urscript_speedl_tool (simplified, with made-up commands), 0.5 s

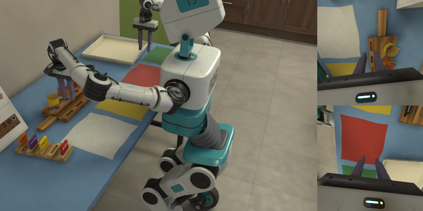R -42 813 1813, -1 100 0, -94 -1 35, 40. L -366 847 1331, 4 99 14, -96 0 28, 28. Base. Camera 961, 2 55 83, 100 -4 0

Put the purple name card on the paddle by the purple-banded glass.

right: speedl(in_tool([0.000, 0.000, 0.000, 0.00, 0.00, 0.00]), a=5)
right: rq_move(175)
left: speedl(in_tool([0.192, 0.024, -0.023, 0.00, 0.00, -0.04]), a=5)
left: rq_move(199)
set_base([0.000, 0.000, 0.000])
